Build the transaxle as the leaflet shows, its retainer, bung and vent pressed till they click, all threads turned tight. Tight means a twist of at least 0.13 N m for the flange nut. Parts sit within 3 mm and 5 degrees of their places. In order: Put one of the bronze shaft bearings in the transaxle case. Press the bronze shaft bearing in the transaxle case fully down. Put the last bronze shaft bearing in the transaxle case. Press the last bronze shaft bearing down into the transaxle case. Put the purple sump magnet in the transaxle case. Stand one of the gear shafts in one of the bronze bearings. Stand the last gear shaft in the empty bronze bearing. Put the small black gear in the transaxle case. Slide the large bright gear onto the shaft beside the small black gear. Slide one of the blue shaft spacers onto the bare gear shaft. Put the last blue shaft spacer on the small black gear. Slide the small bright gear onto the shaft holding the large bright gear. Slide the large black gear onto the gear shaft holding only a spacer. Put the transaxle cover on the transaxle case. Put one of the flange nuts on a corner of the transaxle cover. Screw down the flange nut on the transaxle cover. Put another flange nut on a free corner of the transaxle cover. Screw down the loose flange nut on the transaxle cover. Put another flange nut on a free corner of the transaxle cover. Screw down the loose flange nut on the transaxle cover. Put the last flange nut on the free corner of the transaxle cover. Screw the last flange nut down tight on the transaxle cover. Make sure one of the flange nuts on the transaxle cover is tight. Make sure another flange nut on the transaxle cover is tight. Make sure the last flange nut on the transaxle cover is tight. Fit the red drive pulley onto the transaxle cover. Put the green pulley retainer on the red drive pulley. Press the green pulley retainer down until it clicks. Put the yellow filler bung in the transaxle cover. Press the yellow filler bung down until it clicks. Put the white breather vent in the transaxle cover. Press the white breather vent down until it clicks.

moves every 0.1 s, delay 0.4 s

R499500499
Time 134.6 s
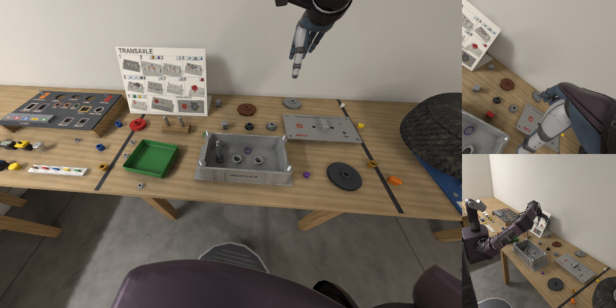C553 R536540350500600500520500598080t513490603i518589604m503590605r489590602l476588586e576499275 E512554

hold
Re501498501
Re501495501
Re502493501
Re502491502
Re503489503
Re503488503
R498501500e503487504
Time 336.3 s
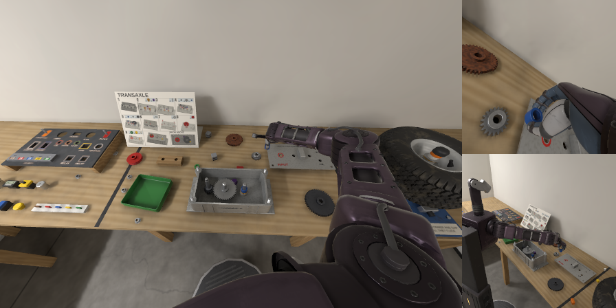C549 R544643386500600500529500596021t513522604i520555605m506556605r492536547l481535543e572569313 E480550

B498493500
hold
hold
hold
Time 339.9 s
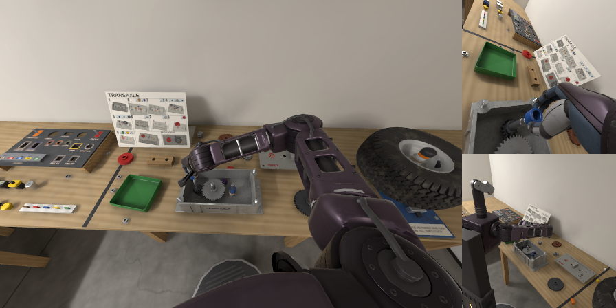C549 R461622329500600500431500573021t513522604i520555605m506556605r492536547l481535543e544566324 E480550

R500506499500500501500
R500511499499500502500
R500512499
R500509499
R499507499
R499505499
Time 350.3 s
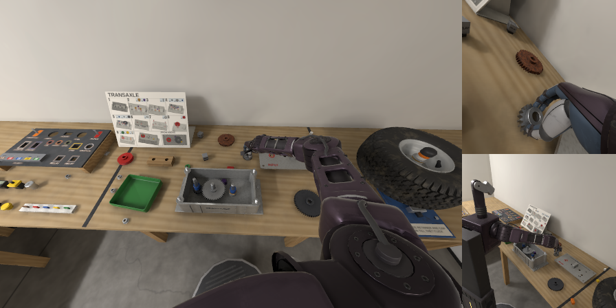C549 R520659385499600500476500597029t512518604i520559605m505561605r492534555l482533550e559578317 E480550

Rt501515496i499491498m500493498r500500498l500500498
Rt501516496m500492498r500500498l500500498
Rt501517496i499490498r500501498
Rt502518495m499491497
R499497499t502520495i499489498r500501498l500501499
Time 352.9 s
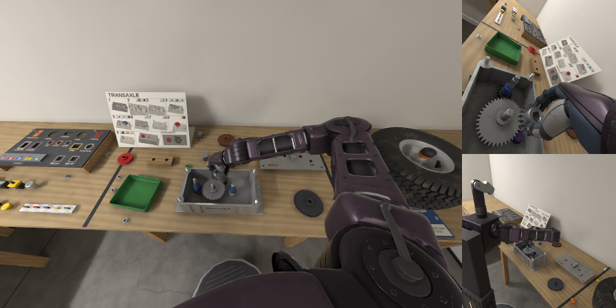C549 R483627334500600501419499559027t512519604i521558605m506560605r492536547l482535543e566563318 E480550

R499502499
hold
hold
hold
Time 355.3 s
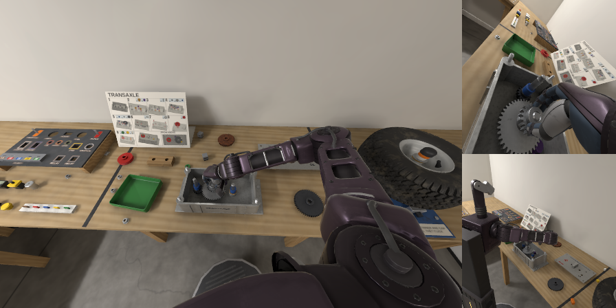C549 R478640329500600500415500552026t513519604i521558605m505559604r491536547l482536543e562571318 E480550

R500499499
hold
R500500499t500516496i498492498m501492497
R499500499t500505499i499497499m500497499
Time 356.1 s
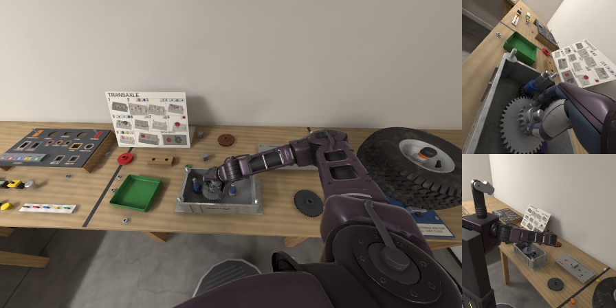C549 R479642329500600500415500552027t513519604i521558605m505560604r491536547l482536543e561573318 E480550

Rt500496500i500505500m501503501l500499502
Rt500498500r500498506l500499504
R500498499r500500504l500499502
R500489499r500500503l501498503
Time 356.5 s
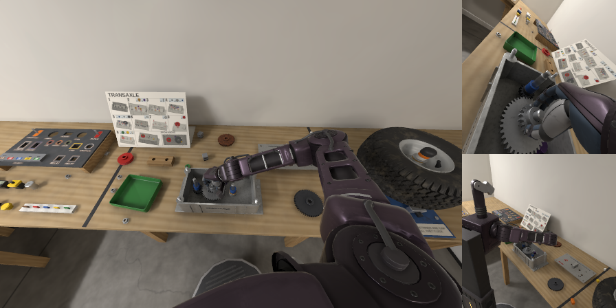C549 R478642329500600500415500552035t513515604i520562605m505564605r491536547l482535543e561573318 E480550

R499479499r500500502l501499502
R499473499l501499502
R499471499r500500501
R499475499r500500501l500500501e503483503
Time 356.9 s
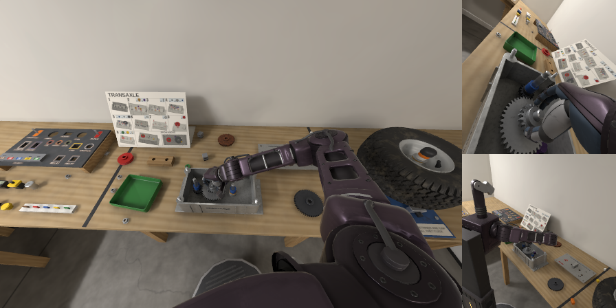C549 R479642329500600500415500552041t513512604i520566605m505566605r491535552l481534547e561573318 E480550

R499482499
R499491499
Rr500499501l501500501
hold
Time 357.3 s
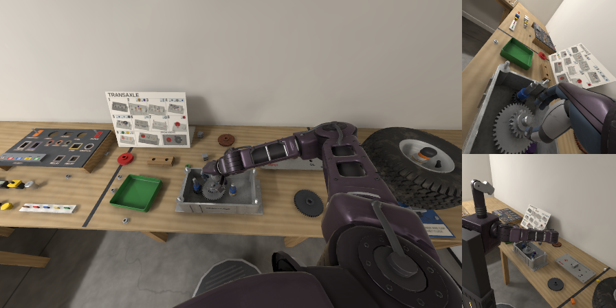C549 R478631329499600500415499552041t513512604i520566605m505566605r491535554l482532549e563567319 E480550

hold
hold
hold
hold
hold
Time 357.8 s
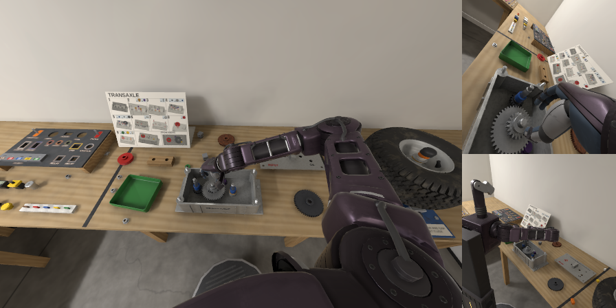C549 R478628328500600500415500552041t513512604i520566605m505566605r491534556l482532550e563564319 E480550

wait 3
Ri499501500m500499500
Rt500495501i498507501m499491496
Rt500487501i496515501m499478483
Rt500481499i495519499m500473467
Rt500482498i495515497m500483467
Rm501492478
Ri498504499m501499489
Rm500499494
hold
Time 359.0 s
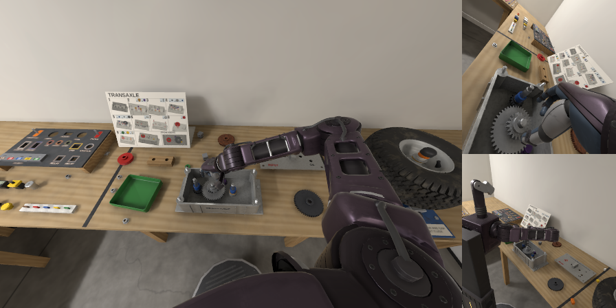C549 R478628328500600500415500552049t513501605i517581606m504544588r491534556l482532550e563564319 E480550

hold
Rt500509500i499491501
Rt500514496i499488497
Rt500514491i500487492
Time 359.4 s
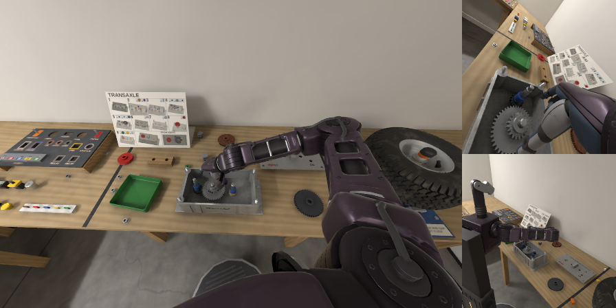C549 R478628328500600500415500552061t513490603i513590604m505537564r491534556l482532550e563564319 E480550

Rt500508498i500495500
Rt500508500i501492499m500500498r500500498l500501499
Rt500500497i500499496m501500500r501500500l500501500
Rt500504497i500496498m500500499r500500499
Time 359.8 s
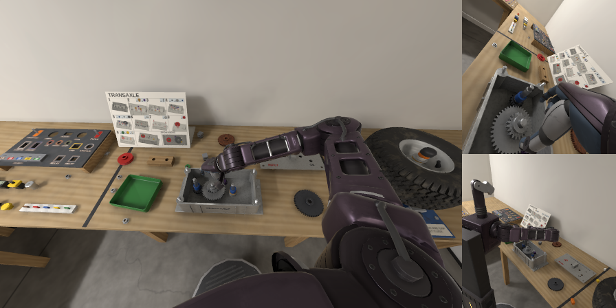C549 R478628329500600500415500552044t513501602i512578603m505536563r491534556l482532550e563564319 E480550

Rt501509497i501493499m500500498r500500498l500500498
Rt500498498i500502498m500500501r500500501l500499500
Rt500499500i500500498m500500501r500500501
Rt500503500i500495498m500500499r500501499l500500499
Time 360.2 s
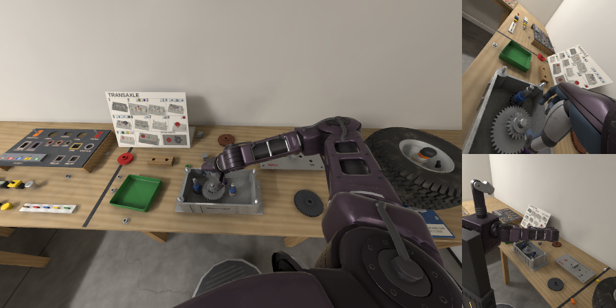C549 R478628329500600500415500552033t513507598i513571599m505536562r492534555l482533550e563564319 E480550

Rt500496500i500503500m500500501r500500501l500500501
Rt500495499i500505499m500500501r500500501
hold
hold
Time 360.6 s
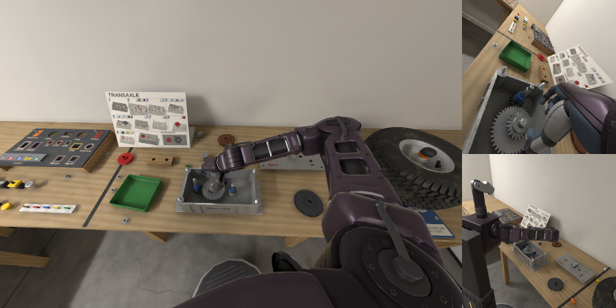C549 R478628329500600500415500552031t513509596i513570597m505536562r492534555l482532549e563564319 E480550

hold
B498497500
B491489500
R501500499 B481477500
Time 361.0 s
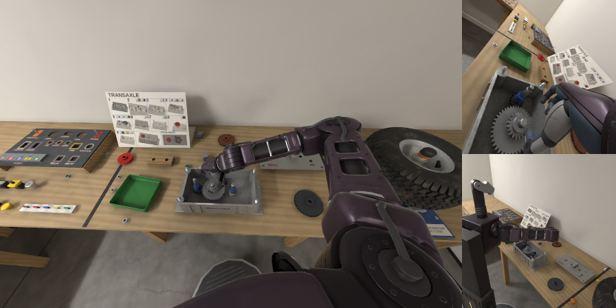C549 R478628329500600500415500552036t513506596i513573596m505536562r492534556l482532550e563564319 E480550

B472467500
B466459500
B464456500
B464456501
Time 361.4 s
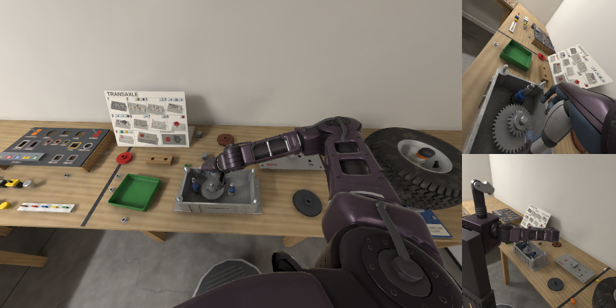C549 R479628328500600500415500552037t513505596i513574596m505536563r492534556l482532550e564564319 E480550

B467460501
B474469500
B483479500
B493490500
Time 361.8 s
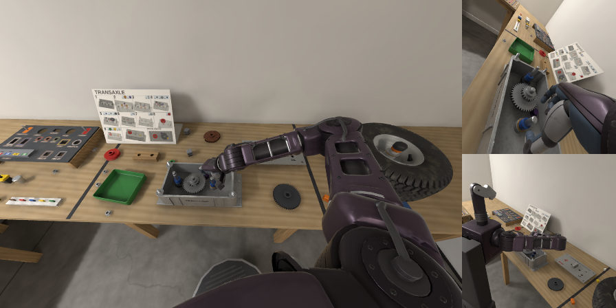C549 R479628329499600500415499552037t513505596i513574596m505536563r492534556l482532550e560564321 E480550

hold
hold
hold
hold
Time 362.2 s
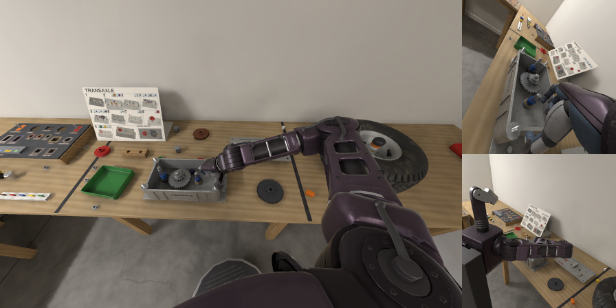C549 R477627329499600501415499552037t513505596i513574596m505536563r492534556l482532550e560564321 E480550

hold
hold
hold
hold
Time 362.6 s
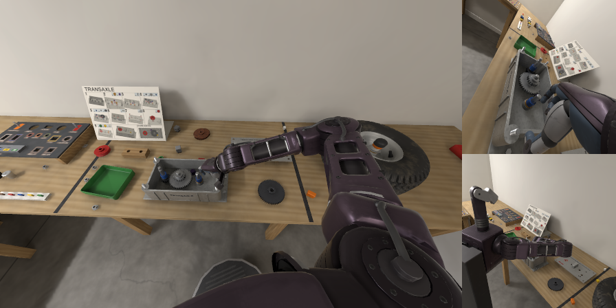C549 R479628328500600500415500552037t513505596i513574596m505536563r492534556l482532550e564564319 E480550

R511503498500503500500
R525506497501506500500
R540510496501508501500
R548513496501510501500
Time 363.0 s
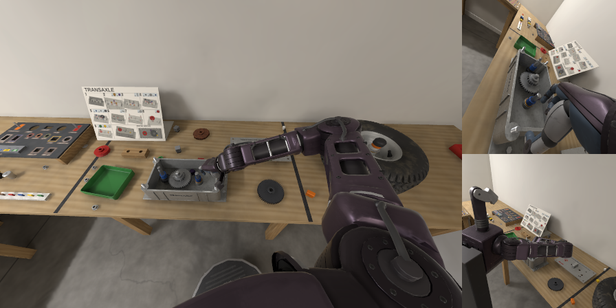C549 R479628329500600500415500552037t513505596i513574596m505536563r492534556l482532550e563564319 E480550

R553515496501512501500
R554515495501512501500
R554515495501512501500
R553514496501512501500
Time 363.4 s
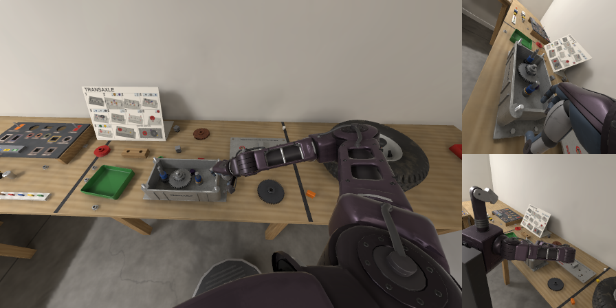C549 R491631328499600501420498560037t513505596i513574596m505536563r492534556l482532550e572566315 E480550

R554515496501512500500
R553515496501512500500
R550514496501511501500
R546512497501510501500
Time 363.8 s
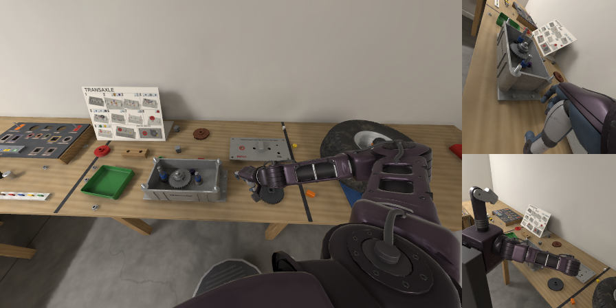C549 R514637327497600503432496573037t513505596i513574596m505536563r492534556l482532550e589566301 E480550

R538511498501508500500
R529511498500507500500
R517510498500504500500
R508509499500502500500
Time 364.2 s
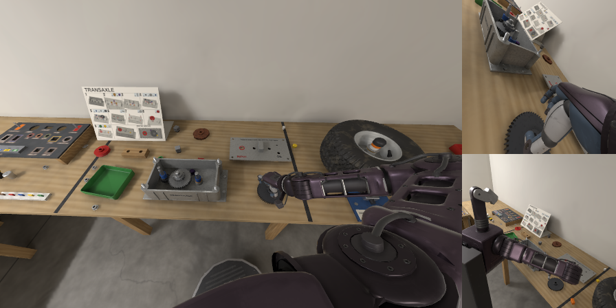C549 R536644325497600505445494583037t513505596i513574596m505536563r492534556l482532550e600561287 E480550

R502507500
R500504501
hold
hold
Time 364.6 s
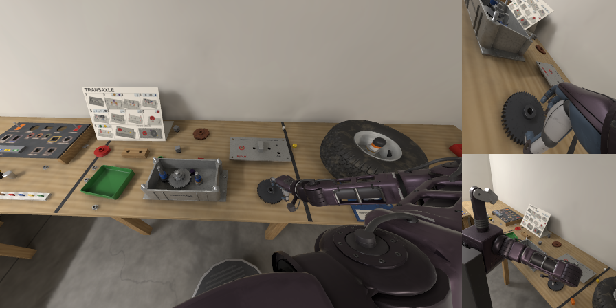C549 R547648325496600506452493587037t513505596i513574596m505536563r492534556l482532550e603558283 E480550

hold
hold
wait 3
R499509499504501501500
R500518498507501503500
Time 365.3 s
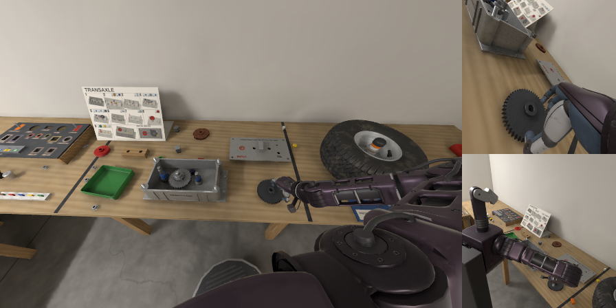C549 R548650325496600506452493588037t513505596i513574596m505536563r492534556l482532550e603559283 E480550

R500521497507500504500
R499521497506499503500e494515506
R498519499504500502500e492514509
R498516501502500501500
R499512501
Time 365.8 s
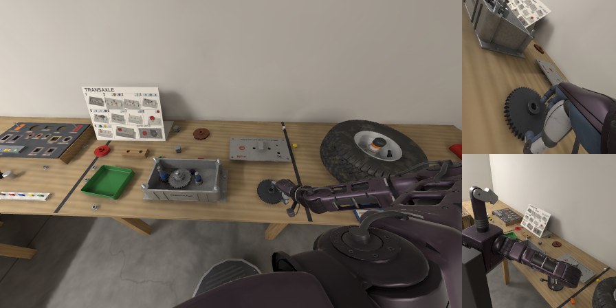C549 R548654325494599512453486587037t513505596i513574596m505536563r492534556l482532550e602562284 E480550

R499508500
R499503500
hold
Ri500498499
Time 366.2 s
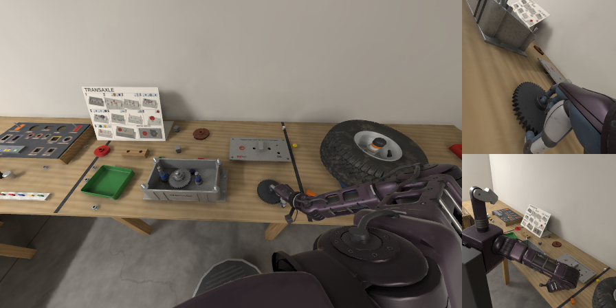C549 R548662325491598517453481586037t513505596i513574596m505536563r492534556l482532550e599568287 E480550

hold
Rt500503497i500499500
R499503500t500507498i500498500
R499504500t500509500i501489499m500500499r500500499l500501499
R499502500t501518499i503478495m500500497r500500497l501500498
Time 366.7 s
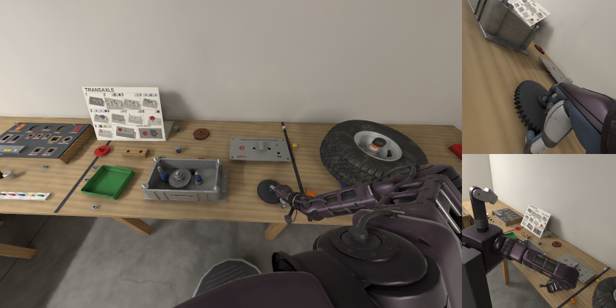C549 R548663325491598517453481586037t513506595i513574596m505536563r492534556l482532550e599569288 E480550

R499502499t503526495i505469488l501500498
R499503499t503528493i505469487m500500497l501500498
Rt503527491i505470485m500500497r500500498l501500498
R498503500r500500498
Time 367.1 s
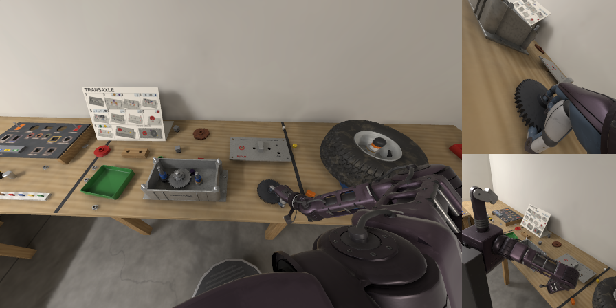C549 R548664325491598517453481586029t513512593i513571596m505536562r492534555l482533550e598569287 E480550

Rm500500497r500500498l500500498
Ri506471487r500500498l500500498
hold
Rm500500498r500500498l500501498
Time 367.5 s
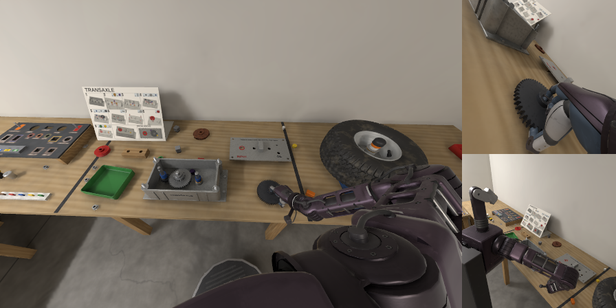C549 R548664325491598517453481586027t511513592i512569595m505537558r492534552l483533547e598570288 E480550

hold
R498503500
Rt505527492i497471486m500501498r500501499l500501499
hold
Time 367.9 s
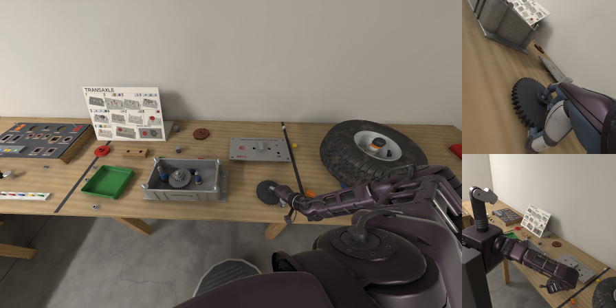C549 R548664325491598517454480587027t513513592i520569595m505537556r492533550l483533545e598570288 E480550

R500500501
R500496501t508527492i504471487r499501499l500501499
R499493500
R498489499
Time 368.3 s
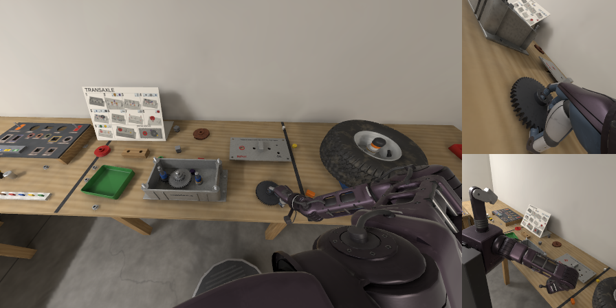C549 R547664325490598517454480586027t510513592i516569595m505537553r492534548l482534544e598570288 E480550

R498486498
R498484499
R499488500t506528490i496471485r500501499
R499490500
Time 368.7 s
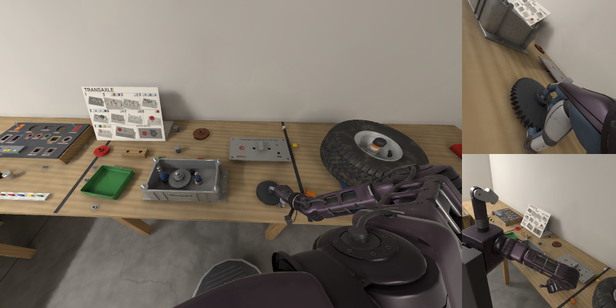C549 R547663324491598516453481586028t514512593i521568595m505538553r491535547l482535543e598569287 E480550

hold
hold
R498485499
R496473499
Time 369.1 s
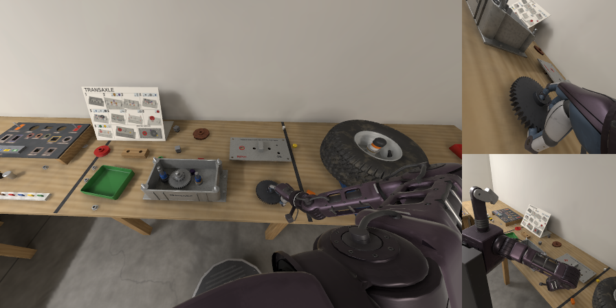C549 R547659324492598516453482586028t514512593i520569595m505538553r491536547l482535543e600566286 E480550

R488462501502496501500t504529490i500472486
R478459503502491501500
R465463508503487500500
R455471510503484500500i504473488
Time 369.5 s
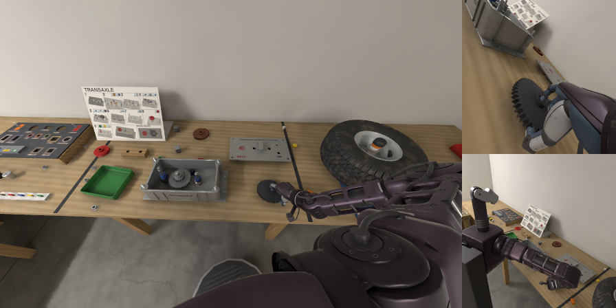C549 R547655324492598516453482587029t517511593i518569595m505538553r491536547l482535542e601564285 E480550

R451477511503482500500
R450478512503481501500t499528491
R451478511503482501500e483504526
R451478511503482500500
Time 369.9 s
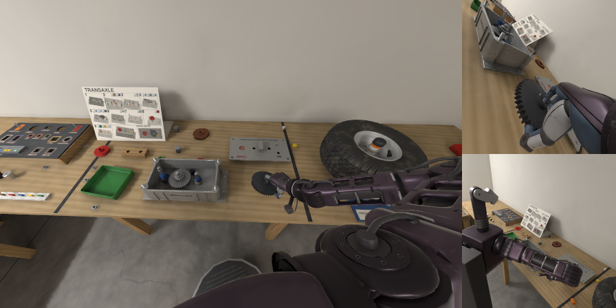C549 R537641327490598517442481579029t521511593i512568595m505538553r491536547l482535542e603558283 E480550

R452478511503482500500t497528491
R451478511502481501500
R451481511502481501500
R452484511503482501500
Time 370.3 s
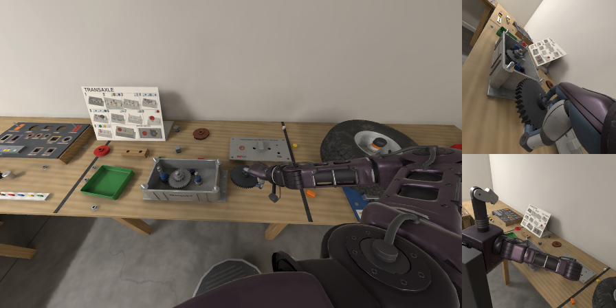C549 R516633331486598516423479560029t521511593i512568595m505538553r491536547l482535542e597561292 E480550

R452491511503482501500
R453498510503483501500
R457502509502484502500t498528491i505472487
R462503508502486502500
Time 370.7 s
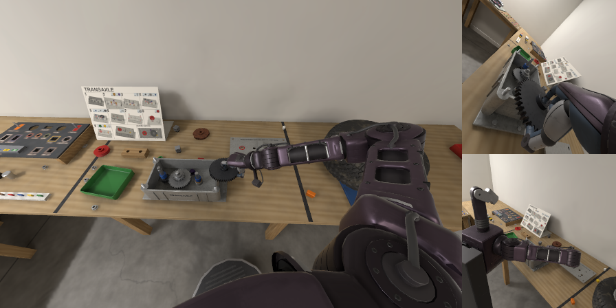C549 R496627336482597513409478536029t518511593i512569595m505538553r491536547l482535542e584558307 E480550

R470504507502489501500
R477505504501491501500
R488505501
R495504499
